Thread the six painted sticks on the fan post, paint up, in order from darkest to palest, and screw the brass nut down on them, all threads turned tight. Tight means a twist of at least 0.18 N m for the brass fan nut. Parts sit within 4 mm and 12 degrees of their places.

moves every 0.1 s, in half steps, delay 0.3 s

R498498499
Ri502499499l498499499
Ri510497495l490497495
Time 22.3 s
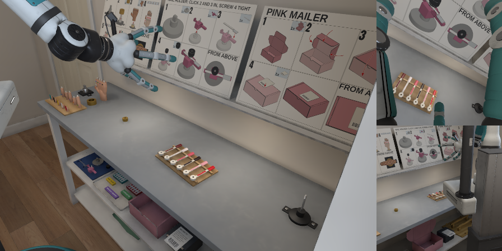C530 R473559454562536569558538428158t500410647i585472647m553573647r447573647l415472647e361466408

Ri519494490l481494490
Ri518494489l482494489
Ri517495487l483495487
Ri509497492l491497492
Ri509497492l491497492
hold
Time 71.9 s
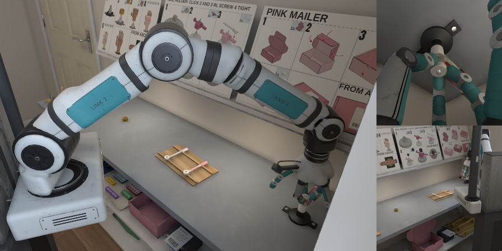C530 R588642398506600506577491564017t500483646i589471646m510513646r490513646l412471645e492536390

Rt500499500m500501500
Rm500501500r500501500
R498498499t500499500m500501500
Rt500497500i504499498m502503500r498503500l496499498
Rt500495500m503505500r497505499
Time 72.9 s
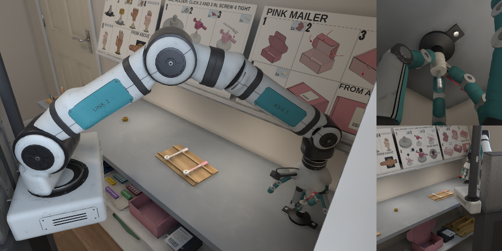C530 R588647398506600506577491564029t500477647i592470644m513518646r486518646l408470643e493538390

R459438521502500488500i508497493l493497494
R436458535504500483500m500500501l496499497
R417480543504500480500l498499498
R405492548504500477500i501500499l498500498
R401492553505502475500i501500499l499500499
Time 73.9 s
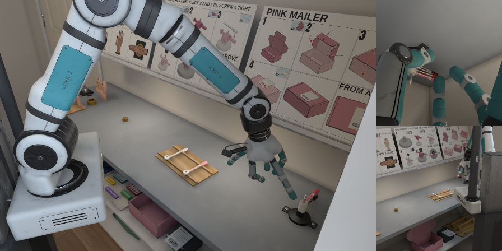C530 R562631412530595510573471562031t500477647i612464629m513519647r486519647l388464630e460510393

R403520549499498510500
R406524549499500517500
R408526548498500521500
R408530548495500525500
R408532548497500526500
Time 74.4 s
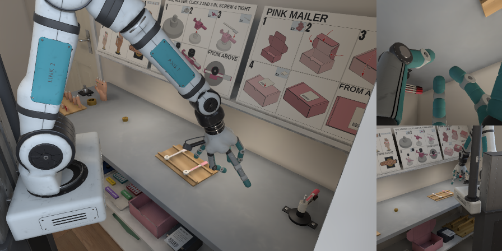C530 R535634426535593510571467562031t500477647i613463629m513519647r486519647l388464629e444504395

R416534544498498524500
R429534537498498521500
R454536524500500516500
R478536513501500508500
R495522503
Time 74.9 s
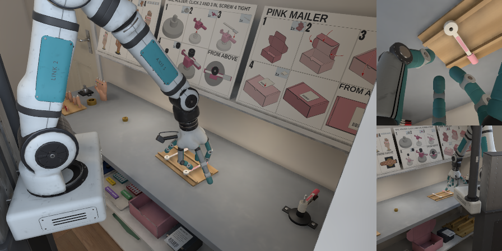C530 R507643440514599506576485563031t500477647i613463629m513519647r486519647l388464629e443504401

hold
hold
hold
hold
R500500497
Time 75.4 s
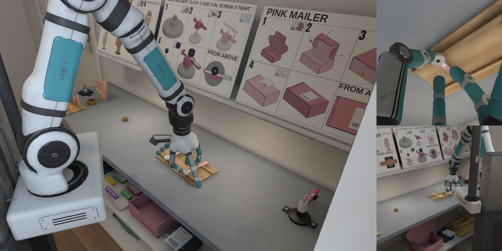C530 R501651444507600506577491563031t500477647i613463629m513519647r486519647l388464629e447506405

hold
hold
R500512497500502500500
R503524497500504500500
R501526498500504500500
R501518498t500502500m499498500r501499500
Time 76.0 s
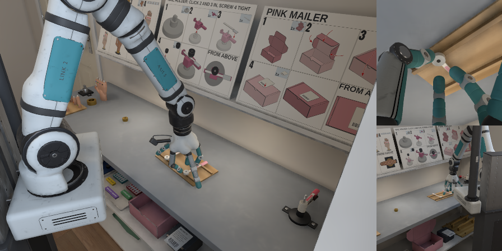C530 R501651444507600506577491563031t500477647i613463629m513519647r486519647l388464629e447506405

R500510497t500505500m497495500r503496500
R500504497m497495500
R498502499t500505500m496495499r503496500
Rt500505500m496495499r503496500
Rt500501500m499499500r501499500
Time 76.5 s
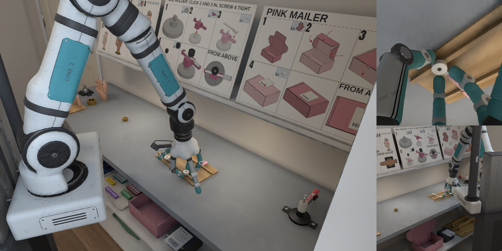C530 R502656444507600505578491562027t500479647i613463629m512517647r487518647l388464629e452509408

Rt500504497i499500501m497497497r503497497l501500501
Rt500508495i495502504m495494495r505494495l505502504
Rt500510494i494502505m493492494r507492494l506502505
R500494497i494502505l506502505
R501478496i494502505m494493496l506502505
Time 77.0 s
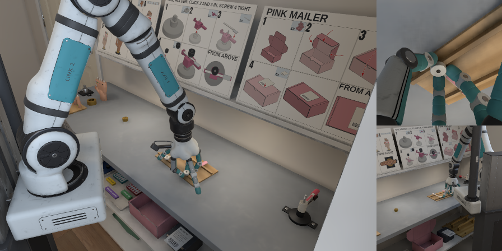C530 R502657444507600505578491562019t500483647i613463629m510513647r489515647l388464629e452509408

R508460491500500497500i494502505l506502505
R531452476502500491500i494502504l506502504
R558454462503500484500i494502504l506502504
R574458455504500480500i493502504l507502504
R581458453504500477500i493502504l507502504
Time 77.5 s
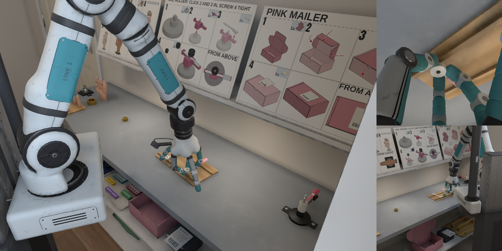C530 R503653443508600505578490562017t500484646i604466637m510512646r489514646l397467637e449507406

R581458453504500477500i493502504
R581460453504500477500i494502503m493494495l505501502
R582464452503500481500
R582468452502500486500i497501501l503501501
R585474452501500490500
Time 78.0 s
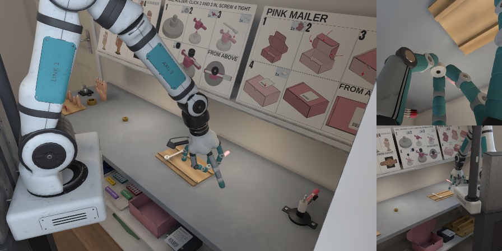C530 R523641433525596509575474561017t500484646i594469643m510512646r489514646l406470643e445505398

R585478452
R587484450499500502500
R587488450498500509500
R589494450497498513500
R589500450496498517500
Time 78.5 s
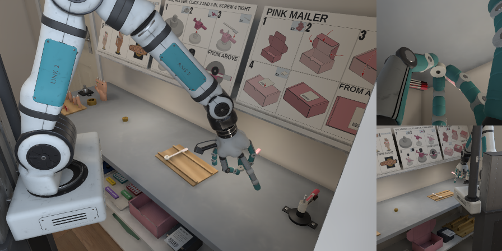C530 R546633420536593511571465561017t500484646i589471645m509512646r489514646l410471645e451506394

R589504450496500520500
R589504450495500522500
R585506452495498522500
R577506458497498519500
R553510471498500512500
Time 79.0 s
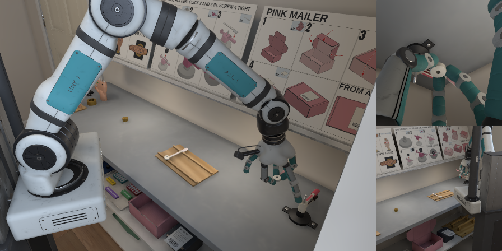C530 R571633407522597509575477562017t500484646i589471645m509512646r489514646l410471645e472517392

R526512485498500506500
R508506494
hold
hold
hold
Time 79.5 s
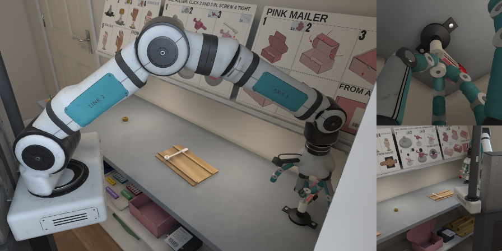C530 R587635398507600506577491564017t500484646i589471645m509512646r489514646l410471645e490533390

hold
hold
R499498502
R499496502
hold
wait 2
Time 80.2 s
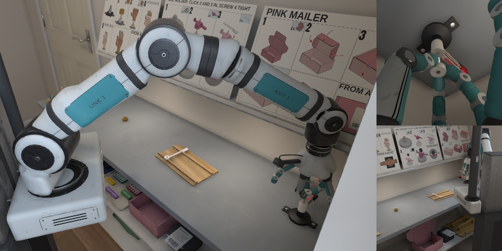C530 R588636398507600506576491564017t500484646i589471645m509512646r489514646l410471645e490534390

R496504499
R496508499
R496510499
R497512500
R497520500
R498526499
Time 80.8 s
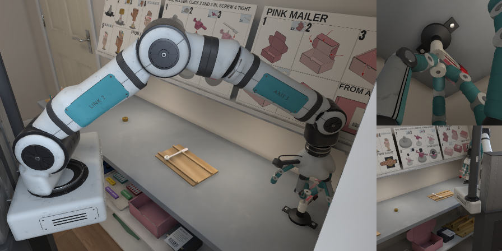C530 R588637398507600506576491564017t500484646i589471645m509512646r489514646l410471645e490534390

R498526499m493495496r507493495
R498520499t500506497m495496497r506495497
R497512500t500502499m498499499r502498499
R498506499t500499500m501500500r499500500
hold
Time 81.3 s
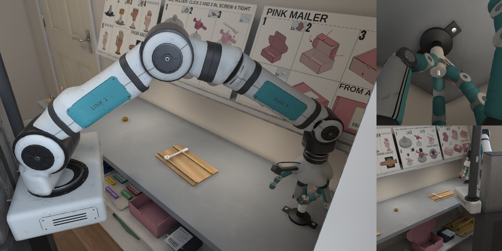C530 R588643398506600506577491564017t500484646i589471645m509512646r489514646l410471645e492536390

Rt500499500m500501500r500501500
Rm500501500
Rt500497500i503499499m502504500r499503500l497499499
R497498500t500495499m503505499r498504499
Rt500497500m502504500
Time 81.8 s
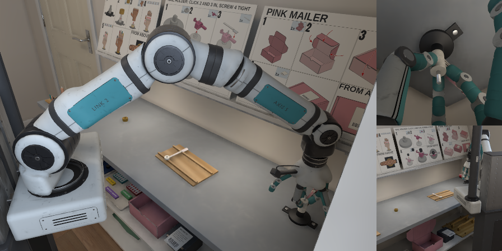C530 R588645398507600506576491564020t500482646i589471645m511513647r488515647l410471645e492537390

Rt500498500i510497494m502503500r499501500l490497494
R498498499t500499501i513496492l487496492
Ri513496492r500500501l486496490
Ri510497493l489496491
Ri509497493l492497494
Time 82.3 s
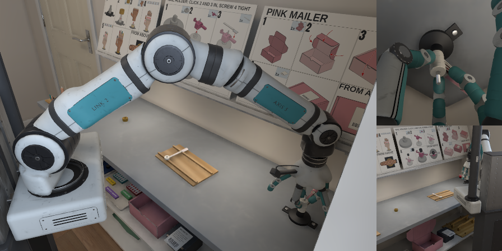C530 R587645398507600506576491564029t500478646i594470643m513518646r486519646l405469642e492537390

Rl495498496
hold
Rl499500499
R497486497i501500499
R497460497
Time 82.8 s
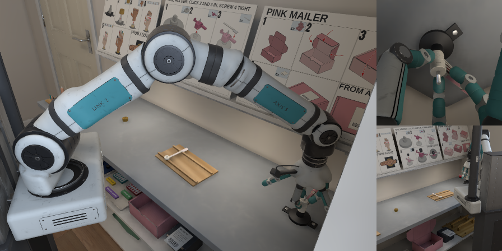C530 R587645398507600506576491564031t500477647i611464631m514519646r486519647l388463630e492537390

R486444507500500497500
R464446522502500491500
R438460539505500488500i502499498
R418476554506500484500
R409490559505502481500
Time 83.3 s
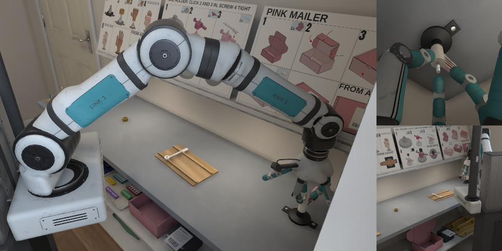C530 R586638399507600506576491564031t500477647i611464631m514519646r486519647l387463629e489533390

R404494561505502481500i500500499
R403494559505500481500
R404494558507500482500i501500499
R406496559506500487500i502499498
R407500560503500490500
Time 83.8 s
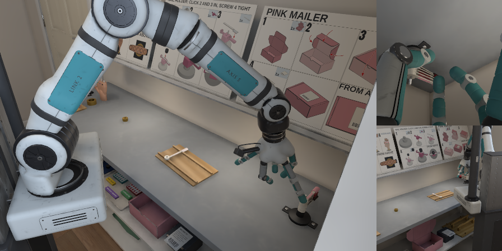C530 R568632411521597510575477562031t500477647i613463629m514519646r486519647l387463629e468514394

R409504559502500494500i503499497
R407506558
R407510558
R409514559500498506500
R410516557499498510500
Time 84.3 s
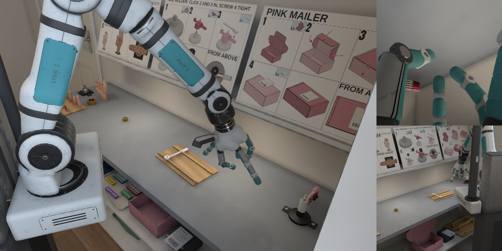C530 R540632429535593514571464561031t500477647i611464631m514519646r486519647l387463629e447505396

R410518557497500513500
R410522557496500517500
R411524559496500520500
R411526556495500522500
R411526556495500522500
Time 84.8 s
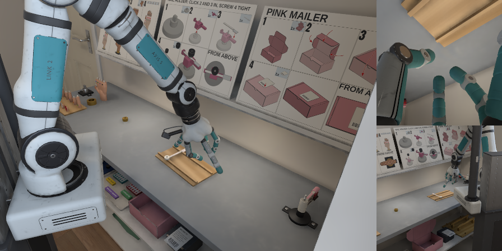C530 R517636444531594513572467562031t500477647i611464631m514519646r486519647l387463629e438503398

R417526555496498520500
R426528550497498519500
R446530536498500514500
R473534519
R492526506499500504500
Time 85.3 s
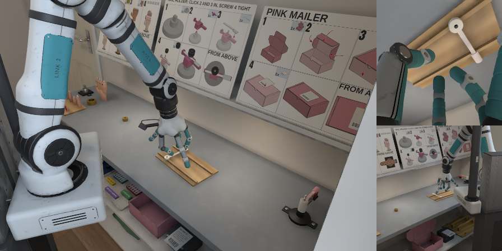C530 R493643459515599507576484563031t500477647i611464631m514519646r486519647l387463629e438504406

R500512500500500503500
hold
hold
hold
R498510499
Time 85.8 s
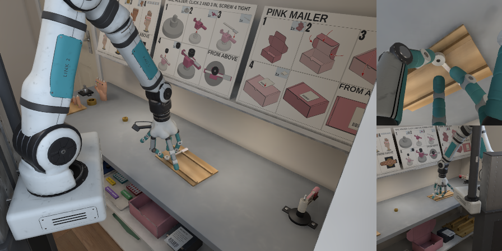C530 R483651466507600505577492563031t500477647i611464631m514519646r486519647l387463629e441507414

R500522497500498500500
R500524497
R500518497t500502500i502499498m499499500r502499500
R500510497t500505500m497497500r503496500
R500506497t500505500r503496500
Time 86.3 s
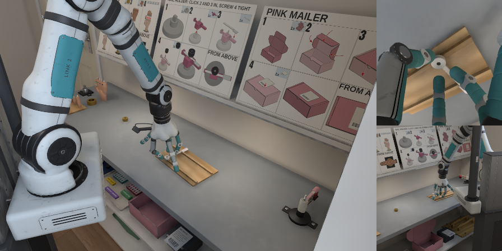C530 R483653466507600505577492564031t500477647i611464631m514519646r486519647l387463629e443508415

Rt500505500i501500499m498497500r503495500
Rt500505500m498496500r503495500
R498498499t500501500m498496500r501499499
Rt500502498m499499499r502498498
Rt500506496i500500499m497497497r504495496l503501502
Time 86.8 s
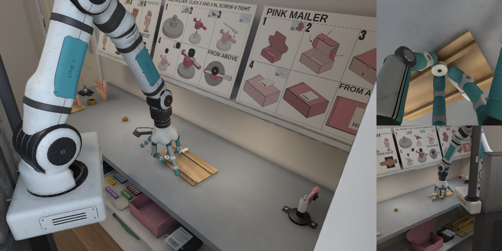C530 R483657466507600505576492564022t500482647i612463630m511516646r489515647l387463629e444509417

Rt500510495i497501503m495495496r506492496l506502505
R500494497t500508496i494502505m496496497r505493496l506502505
R502478494501500498500t500507497i494502505l506502505
R509460489i494502504m496495497l506502505
R533456473502500491500i495502504l506502504
